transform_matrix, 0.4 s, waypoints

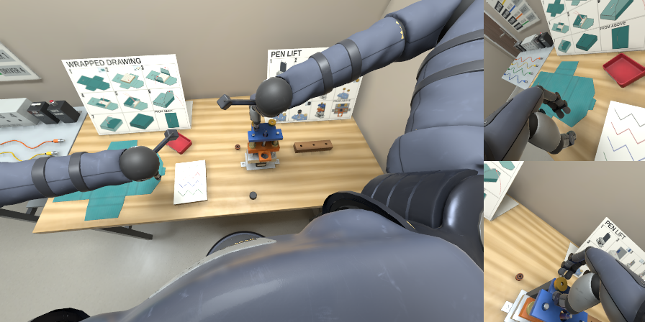R 458 -206 211, 2 -1 -100, 95 -32 2, 29, tips 16 24 125, 24 69 125, 6 69 125, -10 40 66, -21 39 60. L 440 160 132, 0 -1 -100, -80 -60 0, 30, tips 15 -24 124, 24 -70 125, 6 -69 125, -10 -40 67, -21 -39 60. Base. Head -21 61. Camera 112 -24 642, 46 -18 -87, -36 -93 0
right matrix: 0.320 0.947 0.021 0.458 0.947 -0.320 -0.011 -0.206 -0.003 0.024 -1.000 0.211; gripper: 0.029; thumb: 0.016 0.024 0.125; index: 0.024 0.069 0.125; middle: 0.006 0.069 0.125; ring: -0.010 0.040 0.066; little: -0.021 0.039 0.060
left matrix: 0.600 -0.800 0.001 0.440 -0.800 -0.600 -0.005 0.160 0.005 0.002 -1.000 0.132; gripper: 0.030; thumb: 0.015 -0.024 0.124; index: 0.024 -0.070 0.125; middle: 0.006 -0.069 0.125; ring: -0.010 -0.040 0.067; little: -0.021 -0.039 0.060
base: 0.000 0.000 0.000
head: -0.372 1.058

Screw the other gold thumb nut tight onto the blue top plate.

right matrix: -0.395 0.918 0.026 0.459 0.919 0.395 0.014 -0.208 0.003 0.030 -1.000 0.210; gripper: 0.031; thumb: 0.015 0.024 0.125; index: 0.024 0.070 0.125; ring: -0.010 0.041 0.065
left matrix: 0.600 -0.800 0.002 0.440 -0.800 -0.600 -0.004 0.159 0.004 0.001 -1.000 0.132; gripper: 0.031; middle: 0.005 -0.069 0.125; little: -0.022 -0.039 0.061
head: -0.357 1.053
